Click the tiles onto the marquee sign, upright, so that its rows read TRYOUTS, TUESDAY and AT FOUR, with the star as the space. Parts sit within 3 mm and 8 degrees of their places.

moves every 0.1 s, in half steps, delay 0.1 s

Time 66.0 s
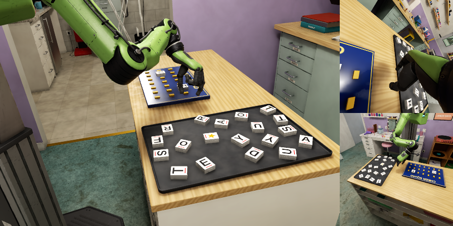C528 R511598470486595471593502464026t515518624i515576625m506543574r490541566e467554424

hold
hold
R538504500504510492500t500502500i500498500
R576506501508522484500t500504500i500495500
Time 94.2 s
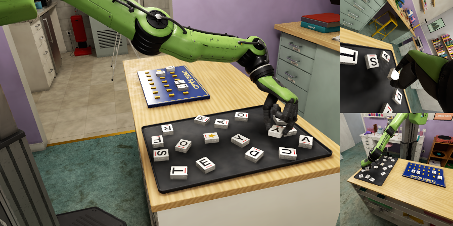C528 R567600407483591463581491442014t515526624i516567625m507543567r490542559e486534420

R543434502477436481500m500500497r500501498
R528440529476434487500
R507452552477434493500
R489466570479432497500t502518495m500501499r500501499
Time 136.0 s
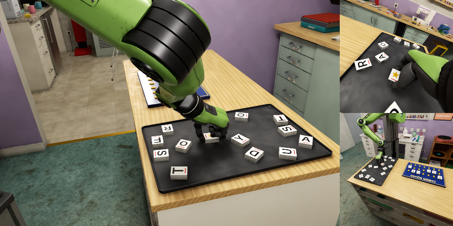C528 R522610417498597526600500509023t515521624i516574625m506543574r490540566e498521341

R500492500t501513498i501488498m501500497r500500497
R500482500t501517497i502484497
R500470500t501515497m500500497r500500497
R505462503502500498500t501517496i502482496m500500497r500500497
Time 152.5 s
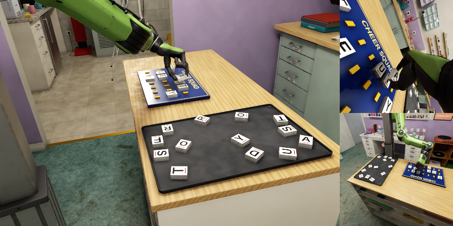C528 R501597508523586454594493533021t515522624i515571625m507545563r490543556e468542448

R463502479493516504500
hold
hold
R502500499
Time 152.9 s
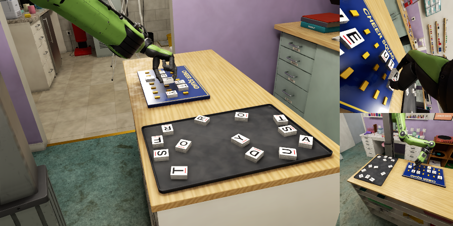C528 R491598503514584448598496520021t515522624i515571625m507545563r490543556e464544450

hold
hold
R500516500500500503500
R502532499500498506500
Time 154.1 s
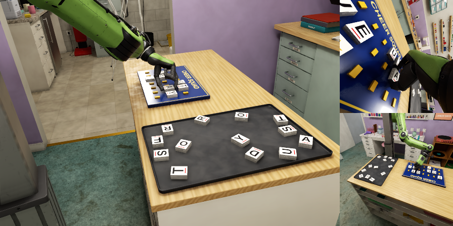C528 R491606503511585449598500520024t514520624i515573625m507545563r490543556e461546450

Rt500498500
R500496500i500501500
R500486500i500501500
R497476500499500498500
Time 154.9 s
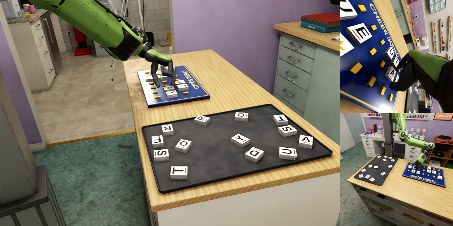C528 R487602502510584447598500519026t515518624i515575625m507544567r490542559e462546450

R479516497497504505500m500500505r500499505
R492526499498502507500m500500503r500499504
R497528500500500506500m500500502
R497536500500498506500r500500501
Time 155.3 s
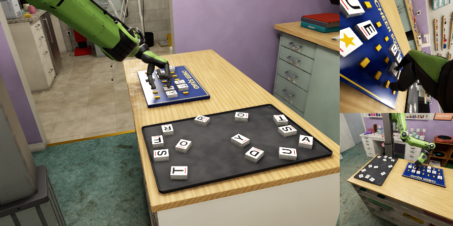C528 R484604502506583445599503516027t515518624i514576625m507543573r490540565e459547452

R498536501i502499501
R500532500497500505500
R500518500497502503500i502498502
R500498500498502501500i503498502
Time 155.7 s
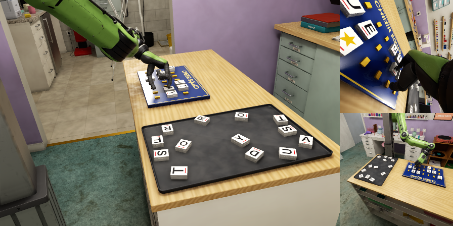C528 R484604502507584446599503517027t515518624i514577624m507543574r490540565e459547451

R500476500497502500500
R497458503499502498500
R495466504499500498500i499500499
hold
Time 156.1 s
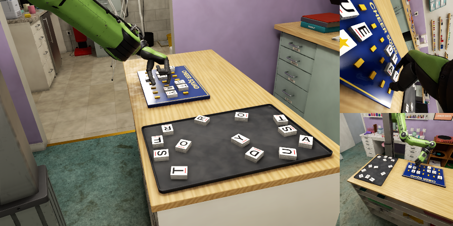C528 R484598502508583445599501516026t515518624i516575626m507543574r490540565e461546451

R500498500i499501499r500500501
hold
hold
B500500495
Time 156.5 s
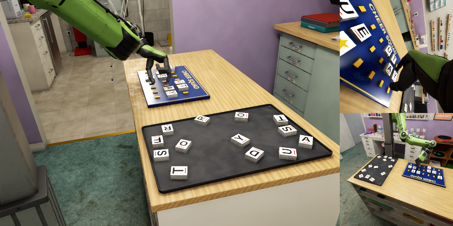C528 R484598502508583444599501516026t515518624i515576625m507543574r490540566e461546451

B500500484
R500500500 B500500471
B500500460
R504500499 B500500450
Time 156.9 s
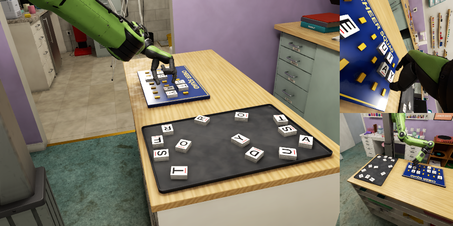C528 R491598496505583444599501511027t515518624i515576625m507543574r490540566e464546448

R501500499500502500500 B500500441
B500500434
R498500499 B500500428
R501500498 B500500424
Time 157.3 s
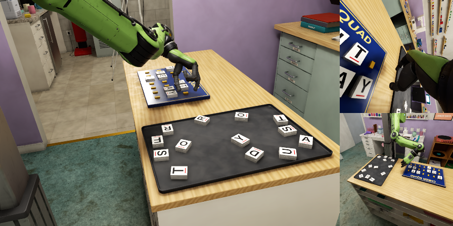C528 R511598475494582444600501491027t515518624i515576625m507543574r490540566e475546434

B500500421
B500500421
B500500422
B500500425
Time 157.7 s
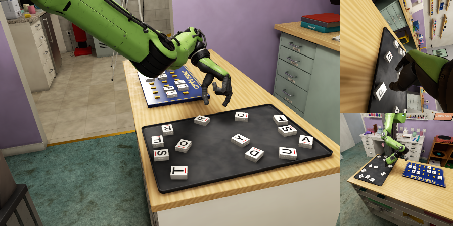C528 R532598443481582446595501468027t515518624i515576625m507543574r490540566e487546412

B500500429
B500500436
B500500445
B500500454
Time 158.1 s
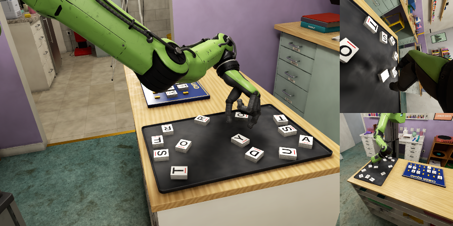C528 R543598411471582451586501450027t515518624i515576625m507543574r490540566e492546389

R498498502 B500500464
B500500475
B500500487
R498500502
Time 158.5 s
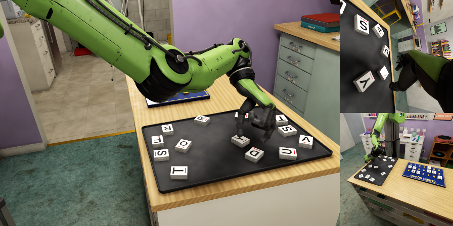C528 R545598396466583455581501442027t515518624i515576625m507543574r490540566e493546377

hold
hold
hold
hold
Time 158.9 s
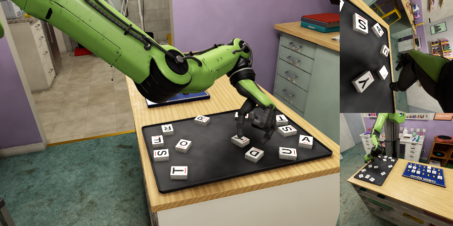C528 R545598396466583455581501441027t515518624i515576625m507543574r490540566e493546377

R493500485499502488500t500502500i500498500
R490500473500502478500t501508499i501493499m500500499r500500498
R492500477499502482500t500503500i500498500m499500500r500500499
Rt501509499i501492499m500500498r500500498
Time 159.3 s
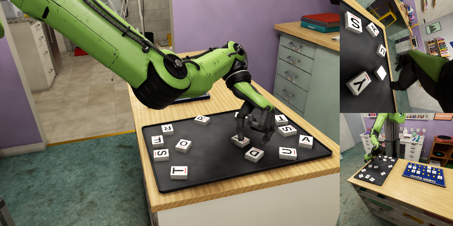C528 R544598393474585454580493441020t515522624i516572625m507543573r490541565e492546372

Rt499497501i499503501m500500501r500500501
hold
R500502502
R506508504502504502500t500498500
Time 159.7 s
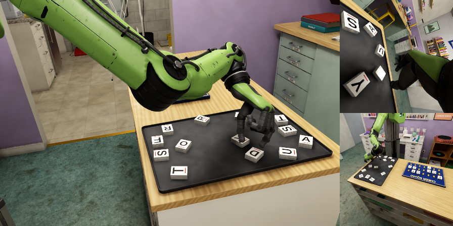C528 R544598393475586455580492440022t515521625i515573626m506543574r490540566e492547370

R513516511506508504500
R515520515506510504500
R515522513506510504500
R511522509506510504500
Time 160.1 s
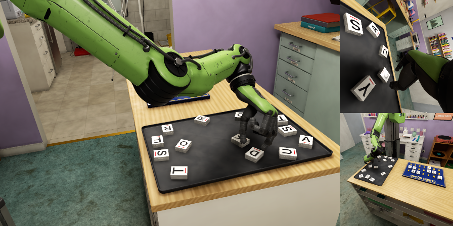C528 R546602395470586459576496436023t515520624i515574626m506543574r490540566e493546375

R508522505504510504500
R504524502504506502500
R500526500504502500500t500505500i500495500
R500524500i500494500
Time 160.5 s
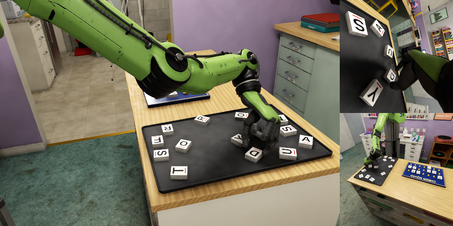C528 R548608396465587464572500431022t515521624i515573626m506543574r490540566e493546382

R500518500502500500500t500505500i500494500
R500510500t500505500i500494500
Rt500503499i500496499
Rt501509498i501490497m500500498r500500498
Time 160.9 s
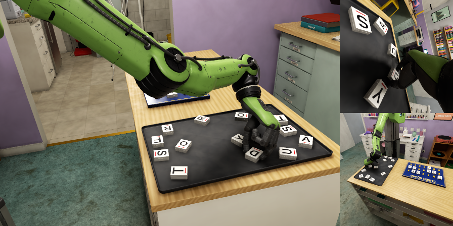C528 R548610396465587465572501431016t515525625i515569626m506543574r490540566e493546383

Rt502515496i503484495m500500497r500500497
R500494500t502517495i503483495m500500497
R500484500498500500500t502518495m500500497r500500497
R500470500496500498500m500500497r500500497
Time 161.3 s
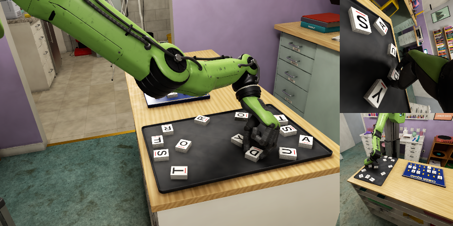C528 R548609396465587464572501431015t515526624i516567625m506544571r490541563e493546383

R500462506496496500500t502517496m500500497
R506466527504484504500m500500497r500501497
R514476555511472509500
R517476590519454511500m500500497r500501497
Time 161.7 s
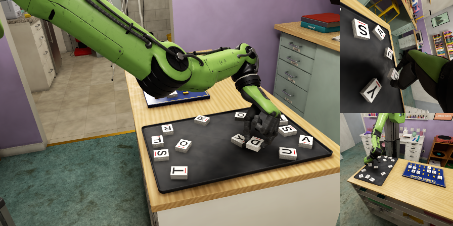C528 R549602402467587463580504440015t515526624i516567625m507544567r490541559e494545382

R513472615523440514500
R505474627523436512500m500500497r500501498
R492478630521434512500
R476486631519432509500
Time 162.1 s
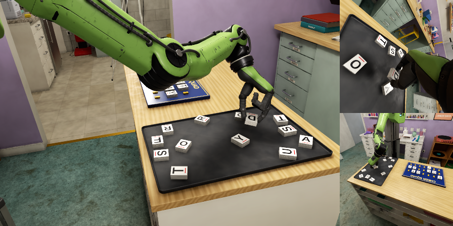C528 R551597427476590464597519484015t515526624i516567625m507544564r490542557e492545390

R464494630517432509500m500501499r500501499
R452500629516434507500
R444498626514434503500
R437500622512432501500
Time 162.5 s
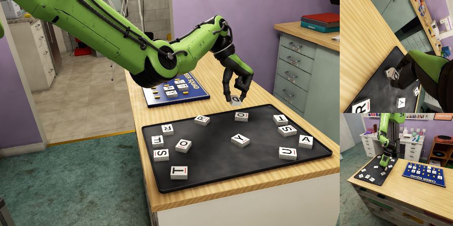C528 R544596451487593465593523528015t515526624i516567625m507545563r490543556e488547398

R431502617512432499500
R423504613510434497500
R416506608510434495500
R410506604509434491500
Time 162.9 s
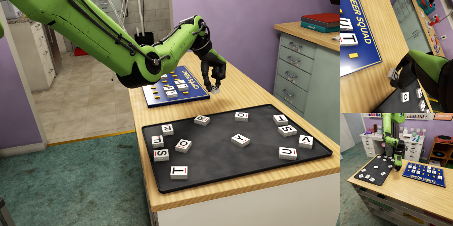C528 R529596476506595470568518571015t515526624i516567625m507545563r490543556e478551407

R405506597509432489500
R399506593509432485500
R397506587509432481500
R396506580510434477500
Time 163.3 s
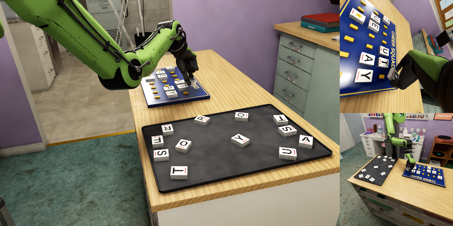C528 R510597497527595485526508596015t515526624i516567625m507545563r490543556e465555413

R396506574510436475500
R411502560508448477500
R433500541505462480500
R464500521503480488500
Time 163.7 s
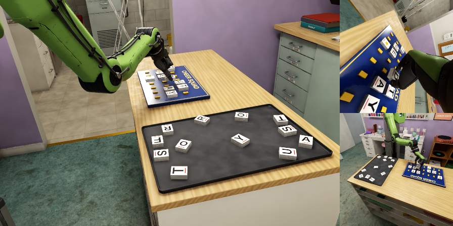C528 R491598512546589506484501599015t515526624i516567625m507545563r490543556e451558417

R487500507t503517495
R498500502500500500500
hold
R498502500
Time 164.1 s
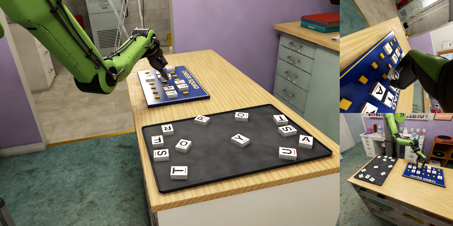C528 R488598514548587510479501598015t516526624i516567625m507545563r490543556e448559418

R498516500
R500530498
R500530498502502500500
R500522500
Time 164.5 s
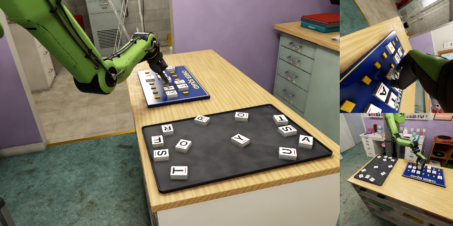C528 R488602514548587509479501598015t516526624i516567625m507545563r490543556e448559418

R500516500500500500500
R500512500t501513497i501488497
R500510500t500504499i500496499
R500510500t500499500i500501500
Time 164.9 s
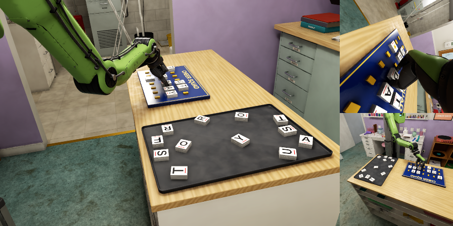C528 R488605514548587510479501598015t516526624i516568625m507545563r490543556e448559417

Rt500498500i500502500
R500502500t500498500i500502500
hold
R500498500t500498500
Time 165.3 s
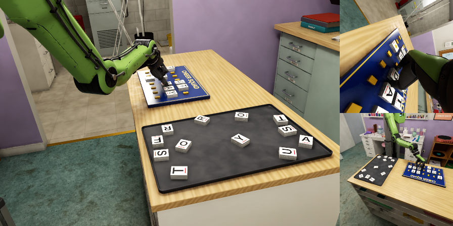C528 R488606514548587510479501598018t516524624i515570625m507545563r490543556e448559418

R500486500i501500500
R500476498t501497500
R501478490496500500500t500498500m500500501r500499501
R501486480494500500500i499501500m500499505r500498505
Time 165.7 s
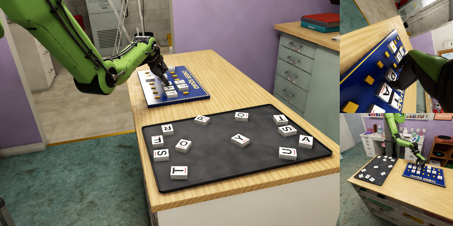C528 R488603513548587509479501598020t516522624i516570625m507545563r490543556e448559417

R504494474492498499500t499500500m500498507r500497506
R504504472490498499500m500499507r500498507
R504522476490500501500m500500506r500499505
R501538482490500501500r500500504
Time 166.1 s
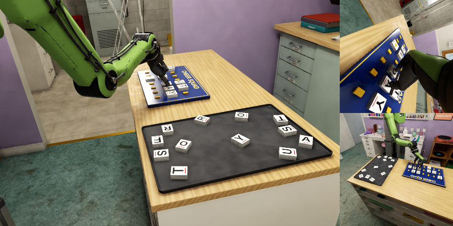C528 R489603508548587504478507597020t516522624i515571625m507543571r490540564e449560415

R501548480488500503500
R502562476486500503500
R502562478486500505500
R503558480486500505500
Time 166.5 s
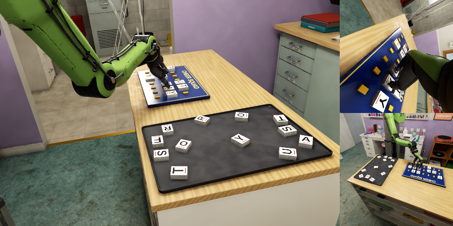C528 R489603507549587504478507597022t516522624i514574625m507543573r490540566e449560415

R503534492490500503500i502496501
R502504504496500502500
R504478506498500502500i503495501
R504456504
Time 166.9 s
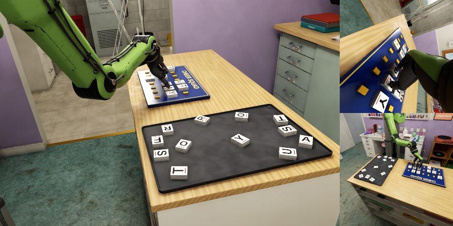C528 R489603507548587505479506597021t516522624i515572626m507543573r490540566e448561414

R502460502i500499500m500500501
Ri499501499
R500498500
Ri499502500
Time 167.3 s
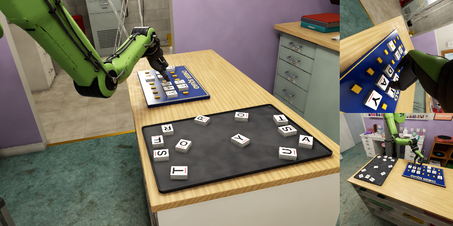C528 R489597508548587504479507597020t516522624i516571625m507543574r490540566e449560415

hold
hold
R500500498
hold
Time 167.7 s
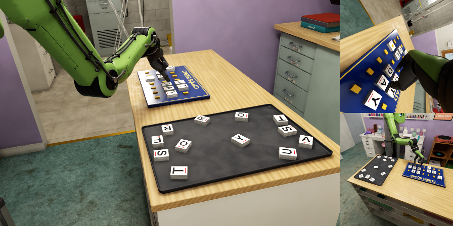C528 R489597508548587504479507597021t516522624i515572626m507543574r490540566e449560415

hold
hold
R534502472504512498500t499494500i500506500
R570504443506524498500
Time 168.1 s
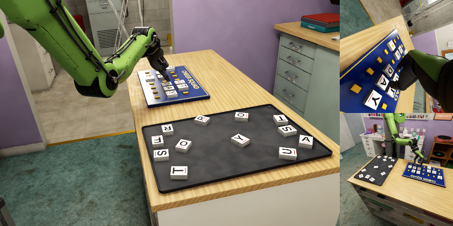C528 R490597507548587504479507598021t516522624i515572626m507543574r490540566e449560415

R584504428508530499500
R582502426508528499500t500498500i500501500
R578500426508526497500
R574498423508526497500
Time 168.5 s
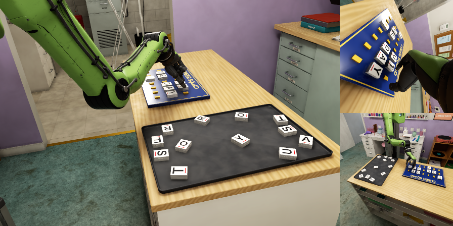C528 R509598490550586498503500600030t515516624i515578626m507543574r490540566e460564400

R570498417506526496500
R567500413506524496500
R563500410504522496500
R559498410504520496500
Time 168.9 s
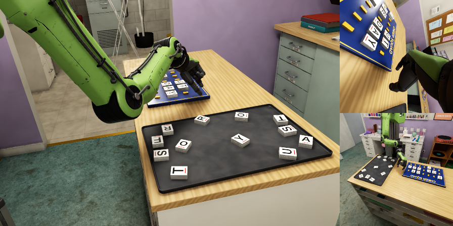C528 R522598474551586494519496598030t515516624i515578626m507543574r490540566e467563387

R553498408504520496500
R547498403504520496500
R541498401504518498500
R536498398502518498500
